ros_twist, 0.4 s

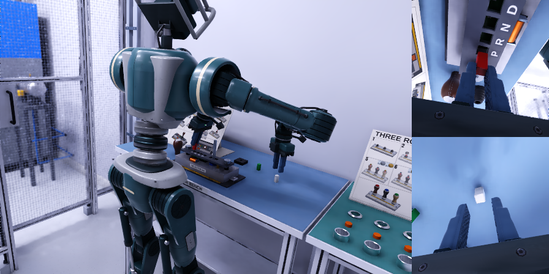R 428 -285 68, 0 0 -100, -48 -87 0, 30. L 282 67 114, -1 30 -95, -100 -2 1, 13. Base. Camera -655 -759 540, 74 60 -30, 65 -76 8

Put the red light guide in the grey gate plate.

right_twist: {linear: {x: 0.000, y: 0.000, z: 0.000}, angular: {x: 0.00, y: 0.00, z: 0.00}}
right_gripper: {position: 0.030}
left_twist: {linear: {x: -0.001, y: -0.005, z: -0.021}, angular: {x: 0.00, y: 0.00, z: 0.00}}
left_gripper: {position: 0.000}
cmd_vel: {linear: {x: 0.000, y: 0.000}, angular: {z: 0.000}}
